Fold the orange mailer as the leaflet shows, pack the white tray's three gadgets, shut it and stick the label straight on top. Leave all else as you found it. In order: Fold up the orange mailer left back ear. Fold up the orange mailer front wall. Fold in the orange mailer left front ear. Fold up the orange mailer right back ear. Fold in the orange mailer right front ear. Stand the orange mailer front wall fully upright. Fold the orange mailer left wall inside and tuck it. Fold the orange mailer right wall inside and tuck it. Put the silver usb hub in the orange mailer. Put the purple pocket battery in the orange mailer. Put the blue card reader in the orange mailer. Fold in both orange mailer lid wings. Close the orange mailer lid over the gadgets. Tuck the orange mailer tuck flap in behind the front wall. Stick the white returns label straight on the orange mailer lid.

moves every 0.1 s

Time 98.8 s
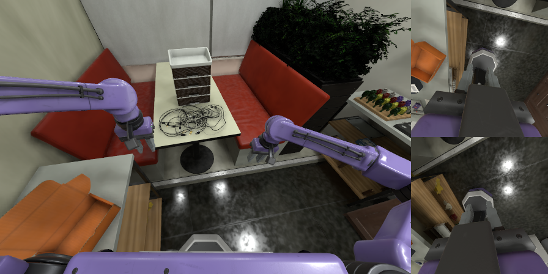C549 R554635329486599503599514500032e622572271 L447598318499600503599500517032e407508252

B500500508
B501500517
B501500527
B500500535
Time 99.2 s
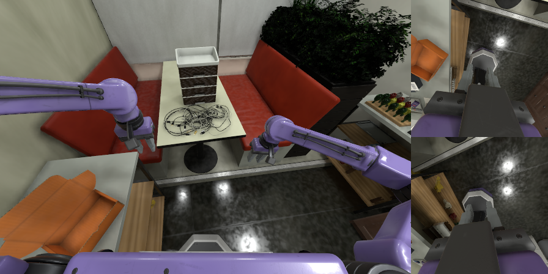C549 R554636329486599503599514500032e622572268 L446598317499600502599500517032e408508252

R498499499 B500500543
L499500499 B500500550
L499500500 B500500557
B500500563
